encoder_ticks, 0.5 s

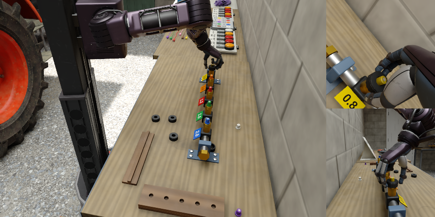R joints 103 9 -123 100 58 -65 110, 518 41 954, -1 -1 -100, 100 -7 -1, 37, tips 14 14 104, 20 64 105, 6 64 105, -8 33 52, -18 33 47. Torso joints 701. Base. Camera 189 -998 1495, 7 80 -60, 100 -9 0
3223,2145,651,3188,2707,1313,3296,37,14,14,104,20,64,105,6,64,105,-8,33,52,-18,33,47,701,0,0,2048

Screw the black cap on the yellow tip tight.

3252,2248,574,3157,2849,1779,2592,37,13,16,104,20,62,105,6,63,105,-8,33,54,-18,33,49,702,0,0,2048
